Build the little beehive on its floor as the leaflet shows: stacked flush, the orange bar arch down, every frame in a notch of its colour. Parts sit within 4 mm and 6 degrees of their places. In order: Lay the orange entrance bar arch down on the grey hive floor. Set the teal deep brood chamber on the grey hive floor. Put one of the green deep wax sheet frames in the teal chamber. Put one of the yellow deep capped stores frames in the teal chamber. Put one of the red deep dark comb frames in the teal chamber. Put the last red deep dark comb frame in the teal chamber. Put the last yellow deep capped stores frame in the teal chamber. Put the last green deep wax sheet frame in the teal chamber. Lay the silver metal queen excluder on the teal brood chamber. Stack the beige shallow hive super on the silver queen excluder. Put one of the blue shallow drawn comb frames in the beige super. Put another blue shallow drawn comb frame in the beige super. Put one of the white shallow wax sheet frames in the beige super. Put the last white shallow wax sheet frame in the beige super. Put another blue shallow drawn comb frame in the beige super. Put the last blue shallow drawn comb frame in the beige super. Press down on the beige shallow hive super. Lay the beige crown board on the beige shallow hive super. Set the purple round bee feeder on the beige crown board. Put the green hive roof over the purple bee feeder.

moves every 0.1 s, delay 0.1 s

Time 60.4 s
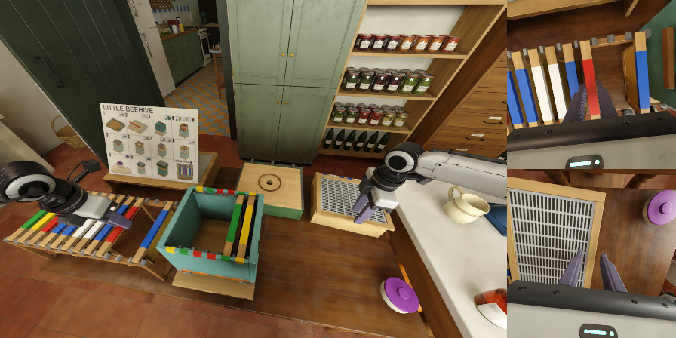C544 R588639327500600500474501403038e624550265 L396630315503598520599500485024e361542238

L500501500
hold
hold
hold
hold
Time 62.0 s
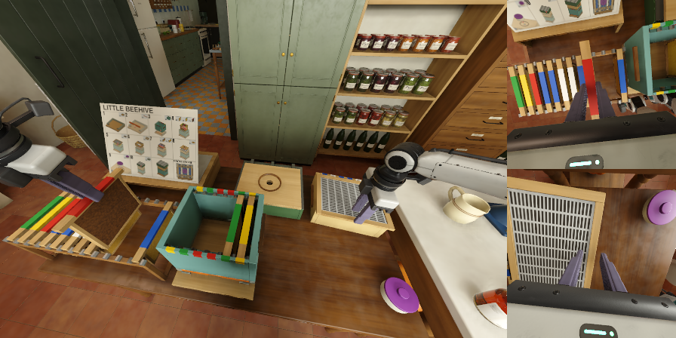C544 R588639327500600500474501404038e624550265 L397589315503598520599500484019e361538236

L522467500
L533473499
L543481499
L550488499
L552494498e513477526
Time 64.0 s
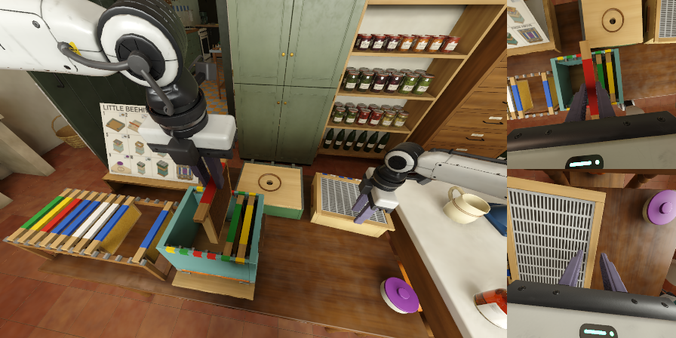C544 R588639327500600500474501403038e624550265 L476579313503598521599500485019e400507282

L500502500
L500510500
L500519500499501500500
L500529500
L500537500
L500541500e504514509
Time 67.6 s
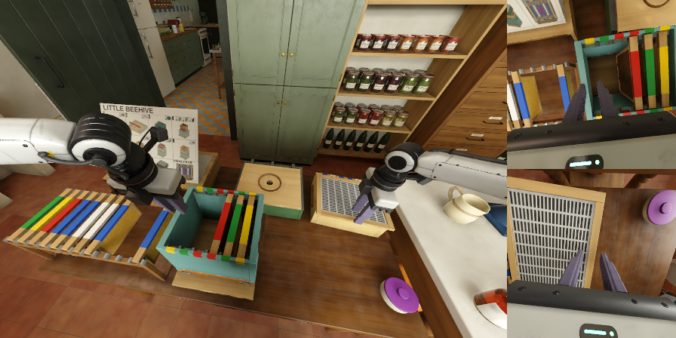C544 R588639327500600500474500403038e624550265 L440609315504598520599499485025e372527263

L446509504e478518463
L446509504e482517464
L446509505e486517467
L446509505e489514469
L447509505
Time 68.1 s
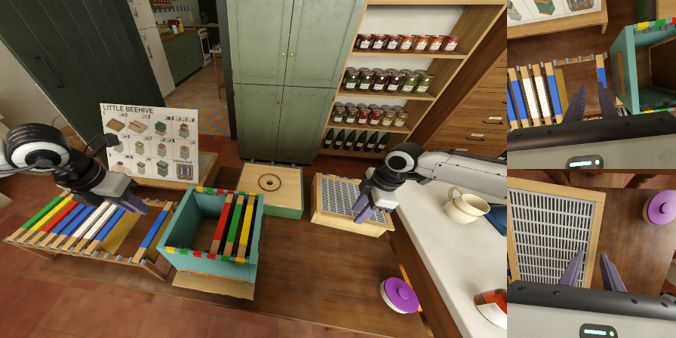C544 R588639327500600500474501403038e624550265 L410614318504598520599499485025e362537244

L447508505
L446508505
L446509504
L447509504
L447508505501500501500
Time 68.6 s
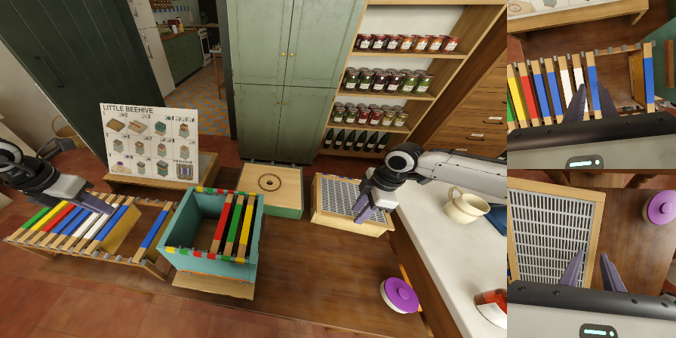C544 R588639327500600500474501403038e624550265 L380619320504598520599499485025e360542235

L446508505
L447509504
L449509504
L453508504
L464505504
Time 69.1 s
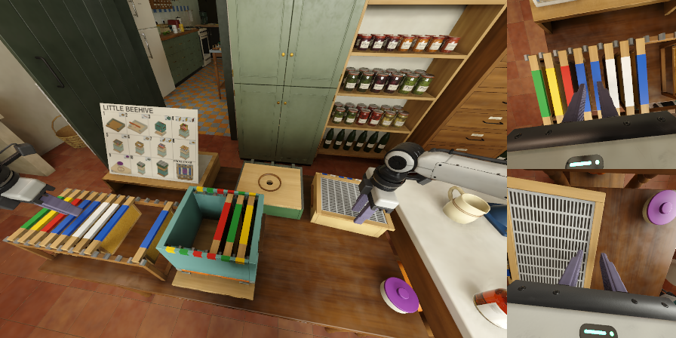C544 R588639327500600500474501403038e624550265 L352623323504598520599499485025e361542237

L477503502
L489501501
L497500501
hold
hold
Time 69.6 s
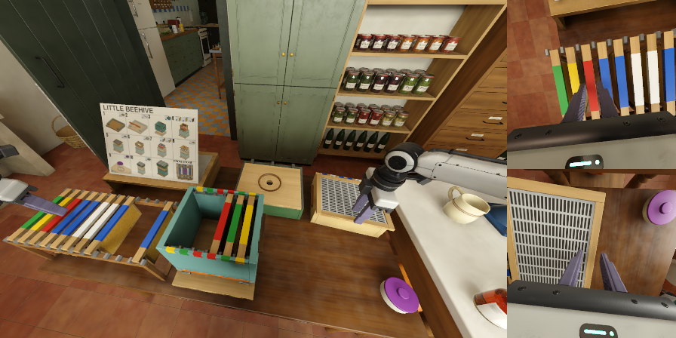C544 R588639327500600500474501404038e624550265 L343625324503598520599500485025e361542239

L500506500
L499511499
L499513499
L500511500
L501507500
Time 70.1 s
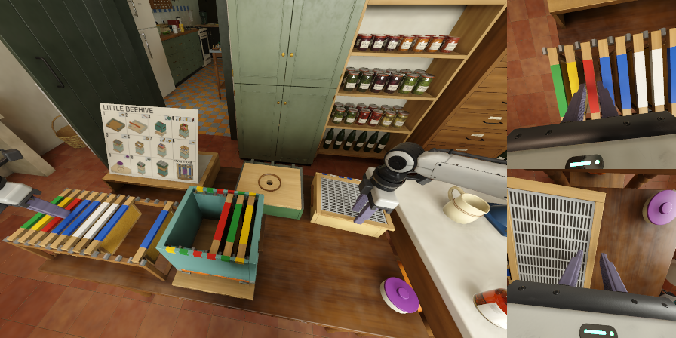C544 R588639327500600500474501403038e624550265 L343629324503598520599500485025e361542240

hold
L500500500
L500500500500500500475
hold
hold
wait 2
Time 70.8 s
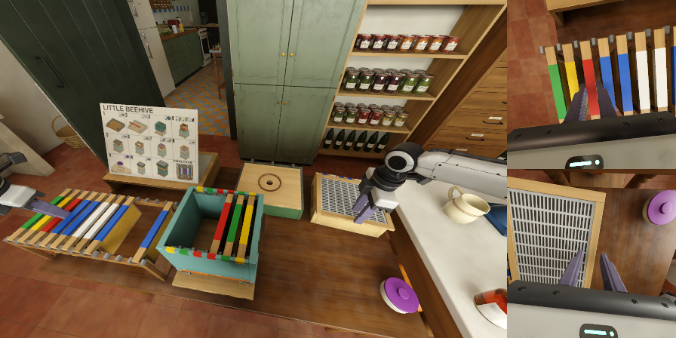C544 R588639327500600500474501403038e624550265 L343630323503598520599500485019e361543241

hold
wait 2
L500491500
L500479500
L500464500
L500453500
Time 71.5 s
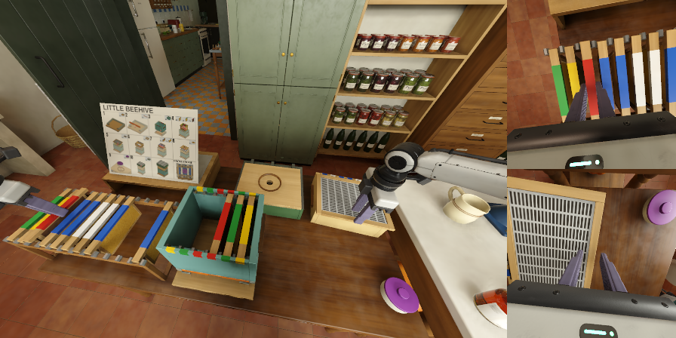C544 R588639327500600500474500403038e624550265 L343622323503598520599500485019e361542238

L500447500
L500445500
L500445500
L502447500e502488506
L509454500e502486503
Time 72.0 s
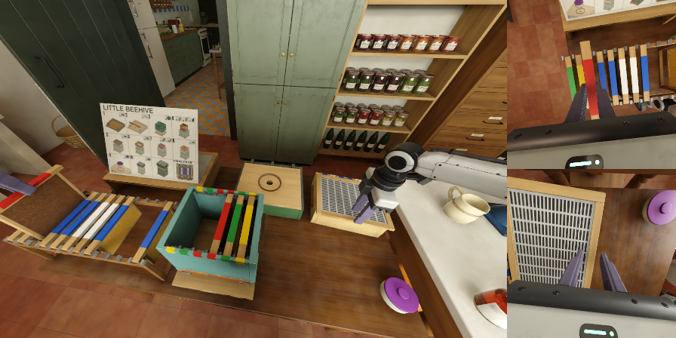C544 R588639327500600500474501403038e624550265 L343592323503598520599500485019e361538238

L517460500e501491502
L531469498e500497499
L543477497e500497496
L550484497e499500497
L554491496e500500499
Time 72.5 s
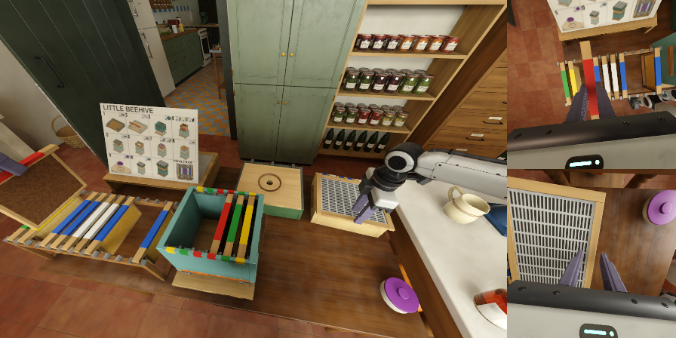C544 R588639327500600500474500403038e624550265 L362576322502598521599501485019e361536237

L555498495
L556499496
L556500496
L556500496
L556500497
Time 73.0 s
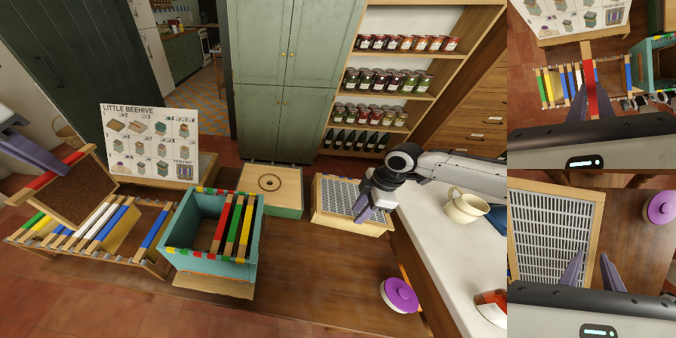C544 R588639327501600500474500403038e624550265 L395575319502598521599501486019e362533240

L556500496e506484515
L556500496
L556500496
L556500496
L555500497
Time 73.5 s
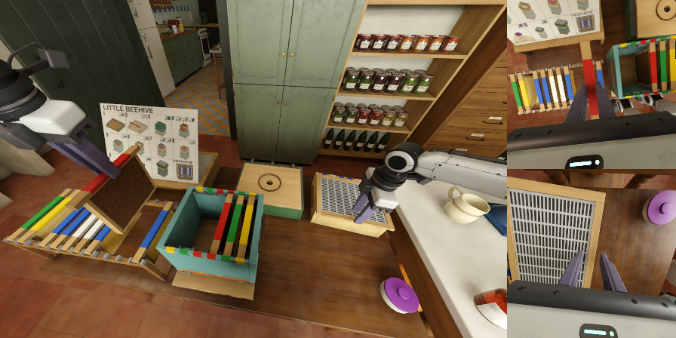C544 R588639327501600500474501403038e624550265 L422575317502598520599501485019e368524252

L555499496e521478529
L555499496e525475529
L555499496
L555500496
L551501497
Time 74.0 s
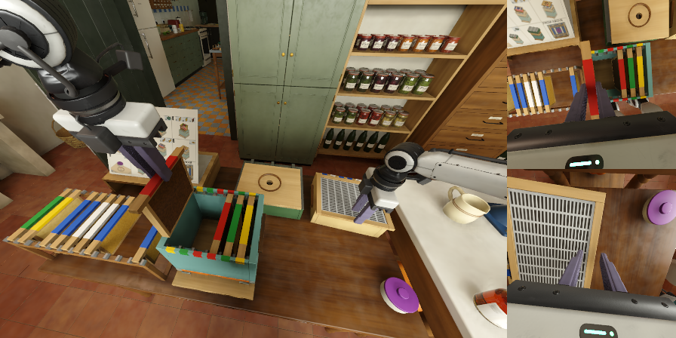C544 R588639327501600500474501403038e624550265 L452576315502598520599501485019e383511270

L544502497
L530506498
L517508499e512496508
L506506500
L501501500
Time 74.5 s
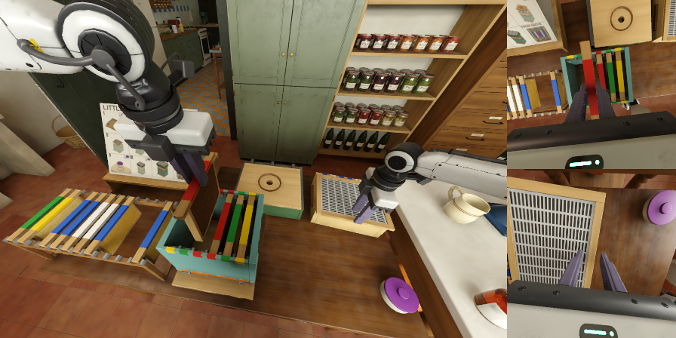C544 R588639327501600500474500403038e624550265 L467578314503598521599500485019e394508278

hold
hold
L499510500
L499521500
L500531500
L500536500
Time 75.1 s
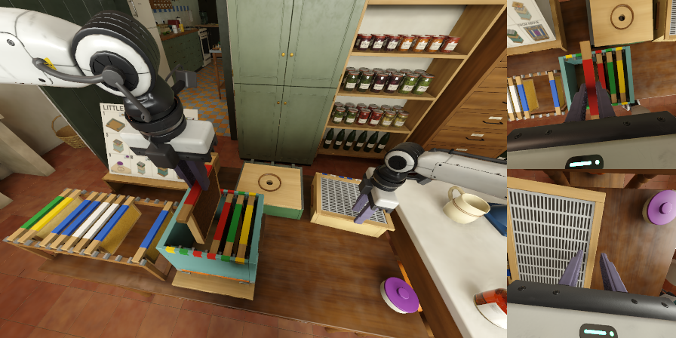C544 R588639327500600500474501403038e624550265 L467587314503598521599500485019e393511280

L500541499
L500543500e503515510
L500542500501500499500e503515509
L500539500503500499500
L500532500503500500500
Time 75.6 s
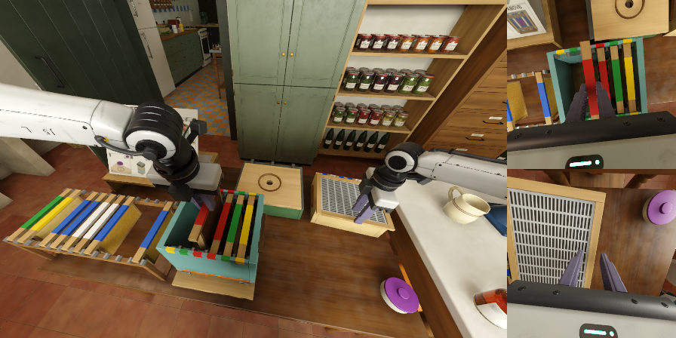C544 R588639327500600500474501404038e624550265 L467608314503598522599500485019e395520285

L500524500502500500500
L500513499
L499506498
L500508499498500500500
L500513500496500500510
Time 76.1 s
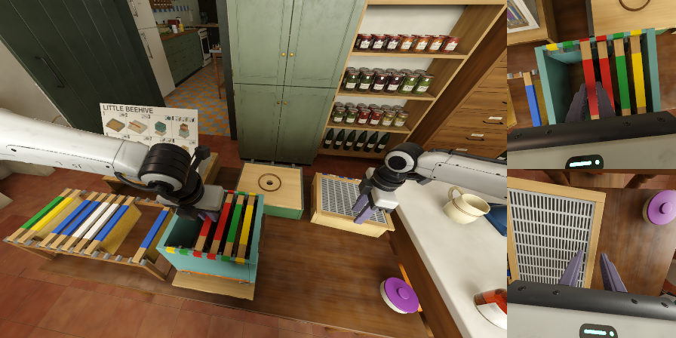C544 R588639327500600500474501403038e624550265 L467618314504597523599500485019e395525287

L500510500497500501506
L500504500
hold
hold
hold
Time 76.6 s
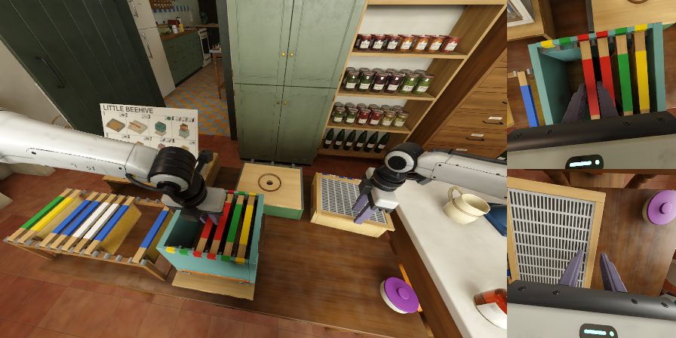C544 R588639327500600500474501403038e624550265 L467621314503598521599500485025e397526288

hold
hold
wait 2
L500491500
L499482500e498488495
L496478501
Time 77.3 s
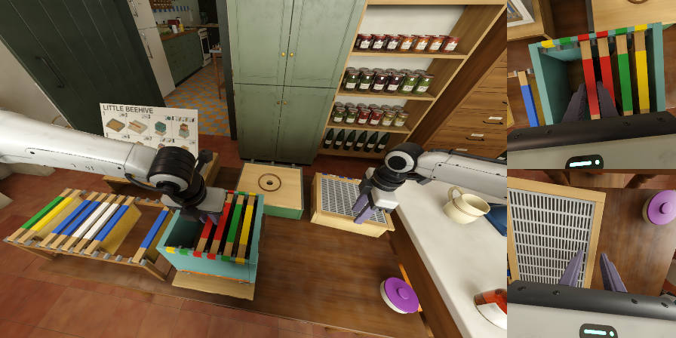C544 R588639327500600500474500403038e624550265 L467619314503598521599500485025e396524287

L490478503
L477480508
L465482512
L456485515
L453489518e470504470
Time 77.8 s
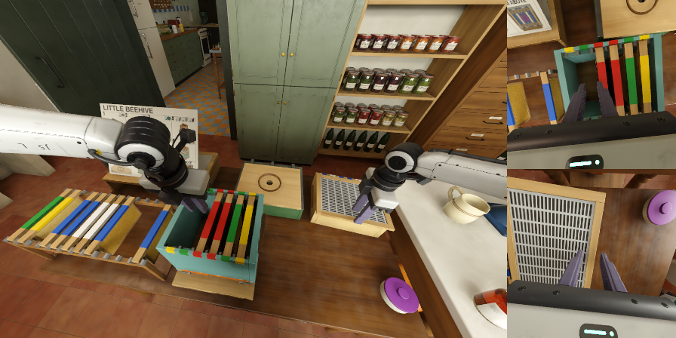C544 R588639327500600500474500403038e624550265 L455607318503598521599500485025e383522276

L452491518e474505471
L452491518e477507473
L451492516e481508475
L450495515e484508477
L450498513
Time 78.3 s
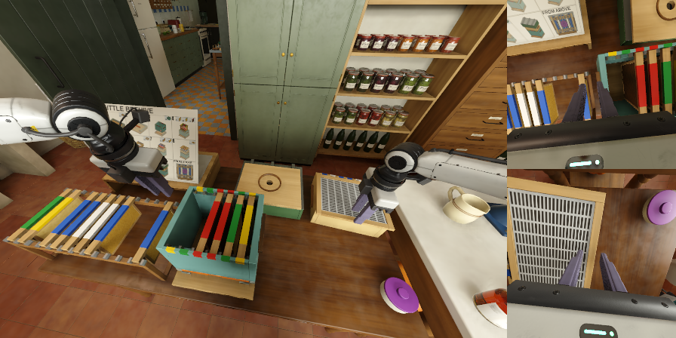C544 R588639327500600500474501403038e624550265 L428602327503598521599500485025e371526261

L449499512
L449502509
L449505507
L449507505
L449509503
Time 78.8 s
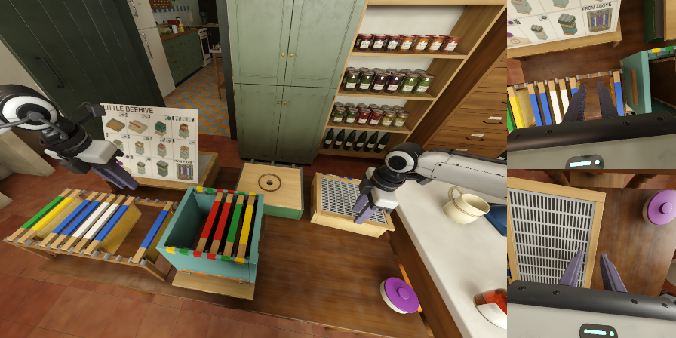C544 R588639327500600500474501403038e624550265 L400604333503598520599500485025e365533250

L449512501
L449514500e496505489
L450514499
L451514498
L450516496
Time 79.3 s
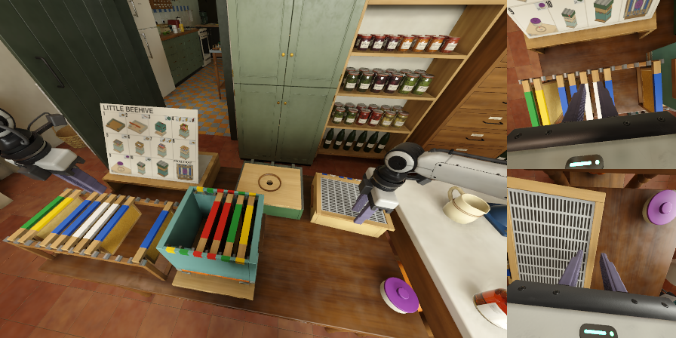C544 R588639327500600500474501403038e624550265 L372611333503598520599500485025e363537244

L450516496
L451516495
L453516492
L456517489
L461517487
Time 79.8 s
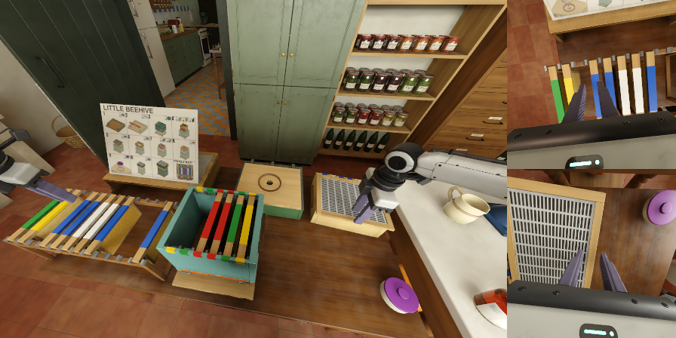C544 R588639327500600500474501403038e624550265 L345620329503598521599500485025e362540244

L471513489
L482508491
L492504495
hold
L500500501500500500500
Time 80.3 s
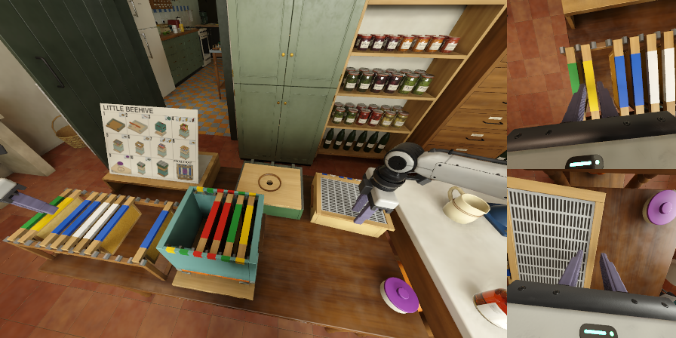C544 R588639327500600500474501403038e624550265 L334625325503598521599500485025e362542244

hold
hold
L500506500
L500511499
L500512499
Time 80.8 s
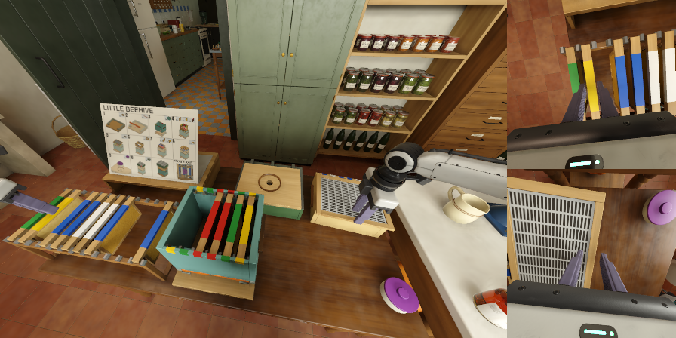C544 R588639327500600500474501403038e624550265 L334626325503598521599500485025e362542245

L500511500
L500507500
hold
hold
L500500500500500500475
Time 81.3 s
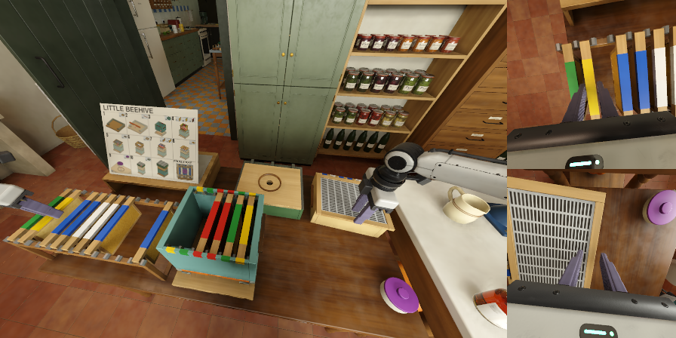C544 R588639327500600500474501403038e624550265 L334630325503598521599500485025e363543246

hold
hold
hold
hold
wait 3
L500491500
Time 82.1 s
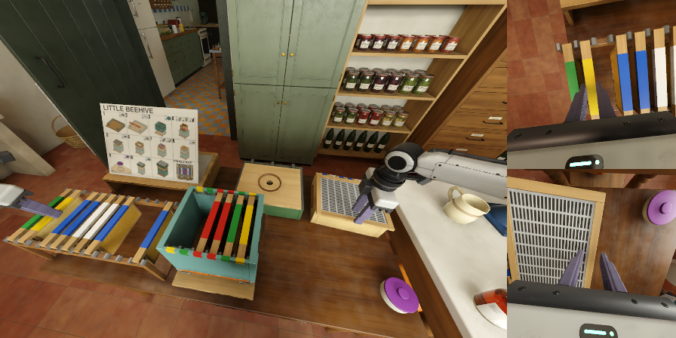C544 R588639327500600500474501403038e624550265 L334630324503598520599500485020e363543246

L500480500
L501465501
L500454501
L500448501
L500447500
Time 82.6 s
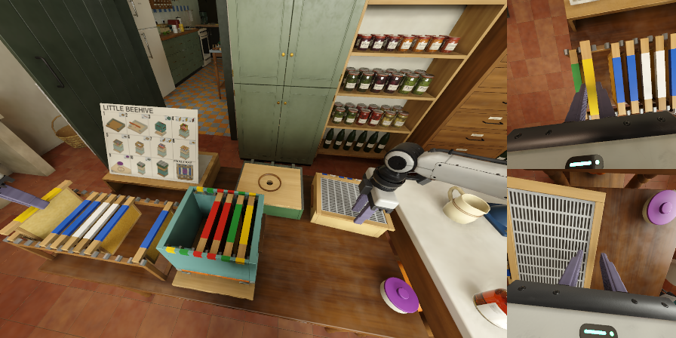C544 R588639327501600500474500403038e624550265 L334611325503598520599500485020e362540242

L501447500
L501447500
L505452500
L512459500
L524466499
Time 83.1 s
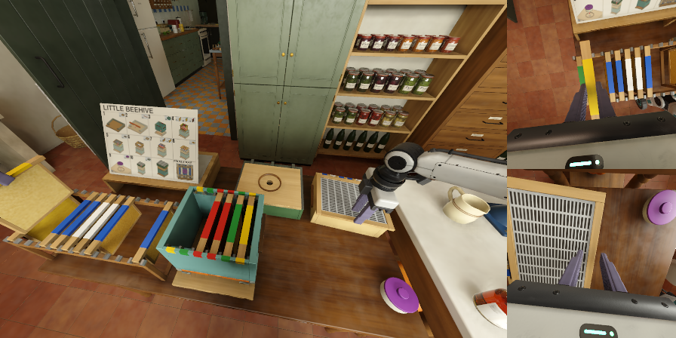C544 R588639327501600500474500403038e624550265 L338583324503598520599500485020e363535243

L536472498
L545480497
L550487497e499498491
L552494496
L553497496
